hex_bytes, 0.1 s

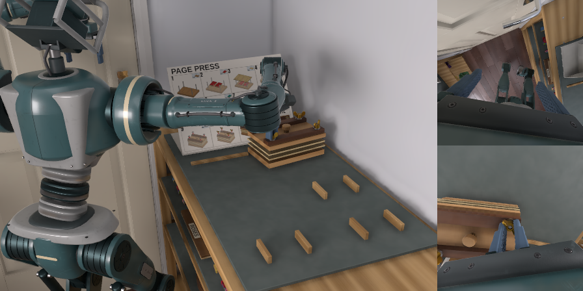R 140 589 1312, 0 100 0, -71 0 -70, 16. L -473 397 1566, 0 100 0, 96 0 -28, 110. Base. Camera 708, -2 43 90, 100 4 0

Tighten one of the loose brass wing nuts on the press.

8008008008027FB8FAFFF800800800800800800000800800800
